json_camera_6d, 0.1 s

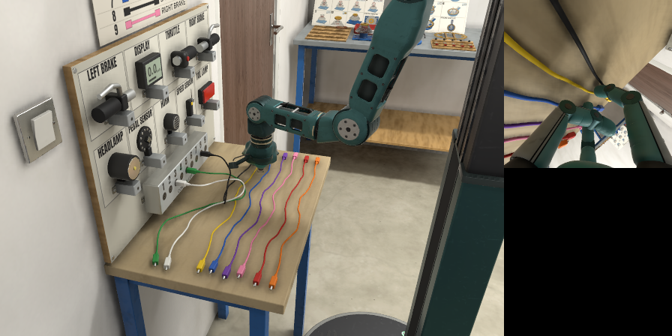R 26 -9 1386, 0 34 94, 0 -94 34, 29, tips 0 29 107, 17 10 152, -17 10 152. Base. Camera 1511, 0 -87 -50
{"arm": {"position": [0.026, -0.009, 1.386], "rotation": [-1.000, 0.001, 0.000, -0.001, -0.939, 0.343], "gripper": 0.029, "thumb": [0.000, 0.029, 0.107], "index": [0.017, 0.010, 0.152], "middle": [-0.017, 0.010, 0.152]}, "base": [0.000, 0.000, 0.000]}

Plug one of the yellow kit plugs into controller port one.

{"arm": {"position": [0.029, -0.017, 1.400], "rotation": [-0.995, -0.051, 0.091, 0.079, -0.937, 0.339], "gripper": 0.029, "thumb": [0.000, 0.029, 0.107], "index": [0.018, 0.010, 0.153], "middle": [-0.017, 0.010, 0.152]}, "base": [0.000, 0.000, 0.000]}
